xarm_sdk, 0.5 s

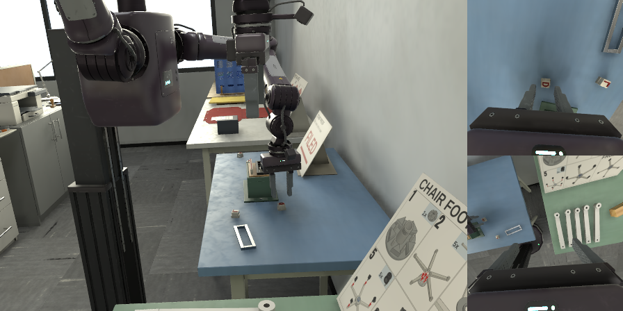R 392 -330 1181, 0 0 -100, 0 -100 0, 110. L 416 81 836, 0 0 -100, -96 -28 0, 37. Base. Camera 464 -1046 1313, -16 94 -30, 99 14 -6
right.set_servo_cartesian([391.9, -329.9, 1181.2, -179.9, 0.1, 0.0])
right.set_gripper_position(850)
left.set_servo_cartesian([415.7, 80.9, 836.2, -179.7, -0.1, -73.9])
left.set_gripper_position(285)
base.move(0.0, 0.0, 0.0)

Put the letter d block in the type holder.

right.set_servo_cartesian([391.9, -330.2, 1181.1, -179.9, 0.2, 0.0])
left.set_servo_cartesian([415.1, 80.7, 814.2, -180.2, -0.1, -73.9])
base.move(0.0, -0.1, 0.0)
